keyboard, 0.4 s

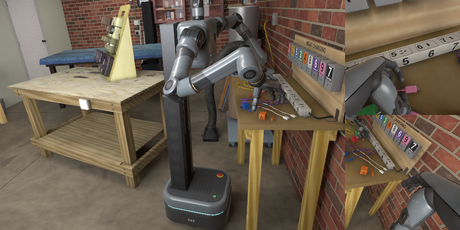R 349 380 944, 8 99 15, 89 -14 43, 96, tips 17 -13 122, 29 106 123, 6 107 125, -18 107 121. L 641 569 1639, -14 89 -42, -99 -9 14, 11, tips 17 -27 108, 26 -66 109, 6 -44 75, -13 -40 66. Base. Camera 1438, -3 39 92, 100 8 0

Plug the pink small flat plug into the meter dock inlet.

L> f9 w2 q2
